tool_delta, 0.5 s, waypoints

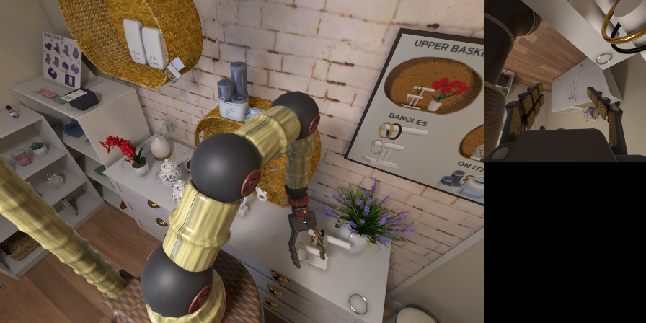R 259 879 362, 19 71 -67, 97 -3 25, 94. Base. Camera 1113, 0 70 71, 100 0 0

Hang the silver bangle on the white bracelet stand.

R513574595534534550500 B500500500
